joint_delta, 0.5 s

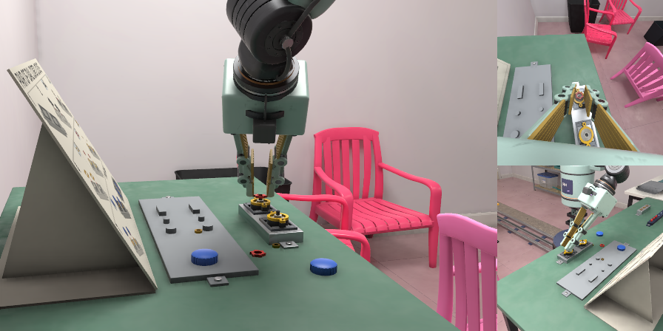R joints -51 61 78 119 -43 115, 824 663 67, 61 -19 -77, -29 -96 0, 22. Torso joints 147. Camera -75 957 293, 94 -28 -21, -29 -96 2

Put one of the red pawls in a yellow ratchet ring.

R500502500500502501478
